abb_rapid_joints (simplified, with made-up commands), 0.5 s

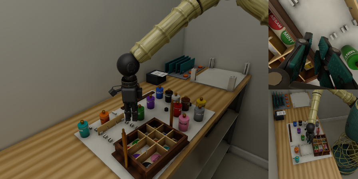R joints 126 5 51 101 -53 -55 27, 664 143 975, 0 1 -100, 70 -72 -1, 16. Torso joints 623. Base. Camera 187 482 1390, 71 -54 -44, -63 -78 -6
MoveAbsJ [126.1,4.8,51.4,100.6,-53.3,-55.0,26.9], v10, fine, tool0;
g_MoveTo 16.0;
Set_torso [623.4];
Set_base [0.0,0.0,0.0];

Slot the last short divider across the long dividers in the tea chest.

MoveAbsJ [120.6,6.2,54.3,93.5,-56.7,-60.2,2.7], v150, fine, tool0;
Set_torso [624.9];
